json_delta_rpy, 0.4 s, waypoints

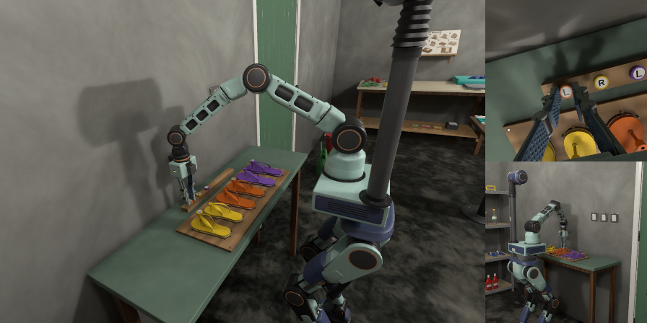R 592 216 32, -1 0 -100, 0 -100 0, 21. Base. Camera -40 858 612, 44 -78 -44, -88 -47 -6

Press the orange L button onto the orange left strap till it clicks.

{"arm": {"position": {"x": -39.5, "y": -37.3, "z": 56.9}, "rotation": {"roll": 0.0, "pitch": -0.1, "yaw": 0.0}, "grip": 0.00}}
